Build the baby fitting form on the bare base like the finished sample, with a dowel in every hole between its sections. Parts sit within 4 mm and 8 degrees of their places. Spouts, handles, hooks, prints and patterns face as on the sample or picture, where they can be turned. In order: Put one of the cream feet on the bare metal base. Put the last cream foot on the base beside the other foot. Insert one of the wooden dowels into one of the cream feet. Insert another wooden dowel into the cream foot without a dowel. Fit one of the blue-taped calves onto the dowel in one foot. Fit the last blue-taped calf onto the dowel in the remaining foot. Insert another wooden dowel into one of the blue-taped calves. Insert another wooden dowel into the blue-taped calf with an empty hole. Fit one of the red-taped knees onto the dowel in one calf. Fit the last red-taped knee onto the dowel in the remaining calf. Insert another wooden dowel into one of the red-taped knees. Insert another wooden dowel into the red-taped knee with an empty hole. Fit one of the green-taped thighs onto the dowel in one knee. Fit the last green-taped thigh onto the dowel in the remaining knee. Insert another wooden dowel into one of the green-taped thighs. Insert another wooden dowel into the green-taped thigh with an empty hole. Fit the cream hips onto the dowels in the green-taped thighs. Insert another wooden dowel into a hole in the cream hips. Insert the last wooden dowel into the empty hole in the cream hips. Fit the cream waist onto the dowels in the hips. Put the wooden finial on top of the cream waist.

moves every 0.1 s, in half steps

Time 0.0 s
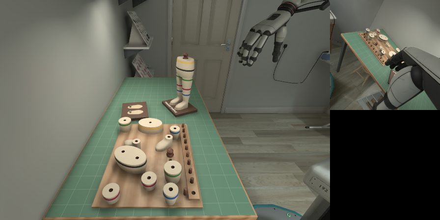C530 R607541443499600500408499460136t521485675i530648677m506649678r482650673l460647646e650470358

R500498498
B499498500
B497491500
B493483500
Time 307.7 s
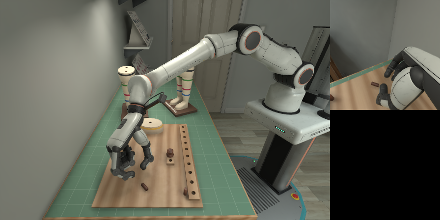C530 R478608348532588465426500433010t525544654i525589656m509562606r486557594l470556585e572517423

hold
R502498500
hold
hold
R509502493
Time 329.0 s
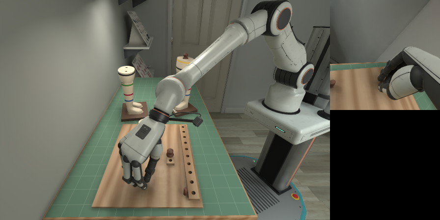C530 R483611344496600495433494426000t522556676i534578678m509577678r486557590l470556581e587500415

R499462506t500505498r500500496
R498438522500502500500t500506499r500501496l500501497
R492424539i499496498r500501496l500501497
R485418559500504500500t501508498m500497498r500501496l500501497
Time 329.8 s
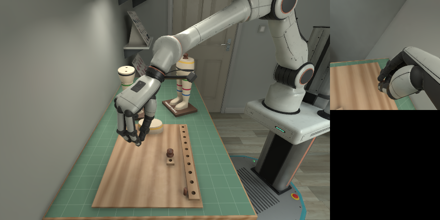C530 R478583366495600495427493432000t522556676i534577678m509576677r486559581l469559573e595488427

R477438594500522500500
R477442594502526500500
R475442594502530500500
R476446592502530498500
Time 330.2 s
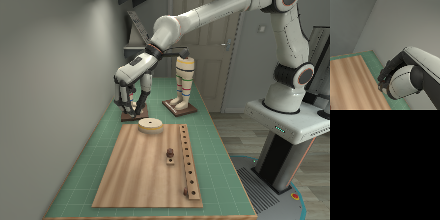C530 R472570386494600495415492448000t522556676i534577678m509576677r486560580l469560572e599483434

R475448598502532498500
R475448598502532500500
R477452596502532500500
R475452598502532500500
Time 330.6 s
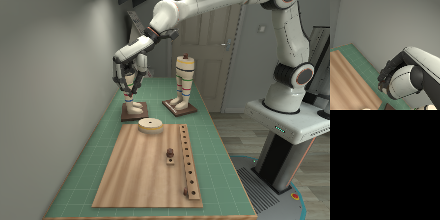C530 R467559407494600497405493470000t522556676i534577678m509576677r486560580l469560572e602480439

R475456598502530500500
R475458600502528500500
R475460600502526500500
R475464602502522500500
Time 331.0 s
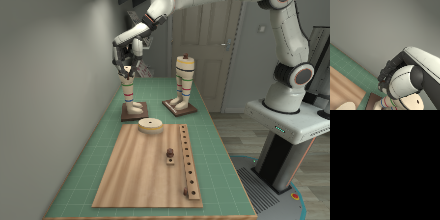C530 R461550429494600498401493491000t522556676i534577678m509576677r486560580l469560572e601481443

R475470602502518500500
R475478598502514500500
R478486590502512500500
R484498569502508500500
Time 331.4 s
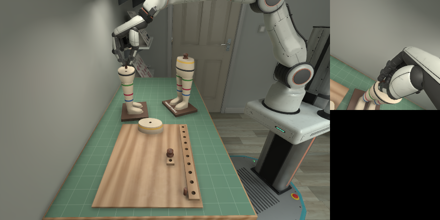C530 R456545451494600499400494503000t522556676i534576678m509576677r486560580l469560572e596484449

R490504543502504502500
R496504520
hold
hold
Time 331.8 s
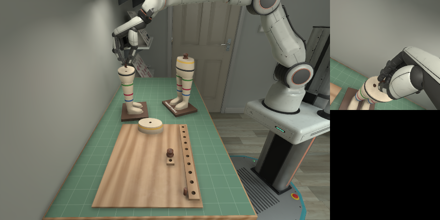C530 R454546457493600499400493505000t522556676i534576678m509576677r486560580l469560572e595485451

R502498498502500500500
hold
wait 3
R504498498
hold
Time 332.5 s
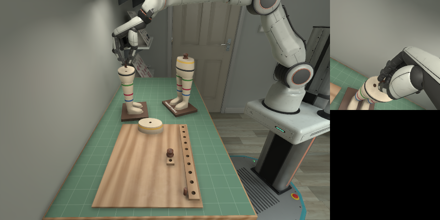C530 R454546457493600500400493505000t522556676i534576678m509576677r486560580l469560572e595485451

hold
hold
R502498496
R505502494
R505506494
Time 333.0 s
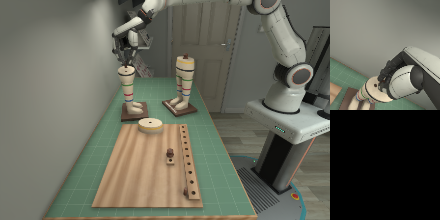C530 R454547456493600500400493505000t522556676i534576678m509576677r486560580l469560572e595485450

R505506492
R505508492
R505508494
R502508498
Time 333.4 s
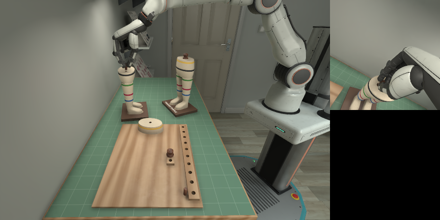C530 R455549455494600500400494505000t522556676i534576678m509576677r486560580l469560572e596484450

R502508500
R502510500
R504510498
R504508498
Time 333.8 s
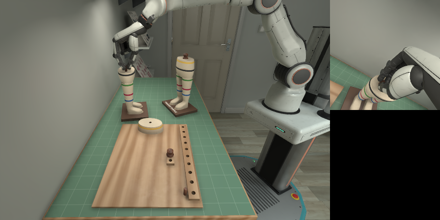C530 R455551455493600500400493505000t522556676i534576678m509576677r486560580l469560572e596485450

hold
R502504500
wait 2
R502498500
hold
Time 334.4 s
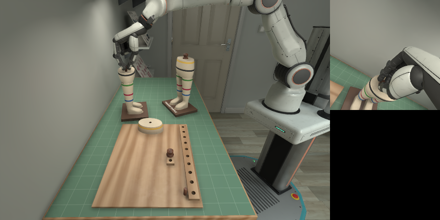C530 R455551455493600500400493505000t522556676i534576678m509576677r486560580l469560572e596485450

hold
R504498500
Rr500501499
R504500500t500505498i499498499m499498499r500501501l501499502
R504504500t500497500i500504500m500505500r500499506l502497504
R502506500t500490501i501511501m500510501r500497512l501498506
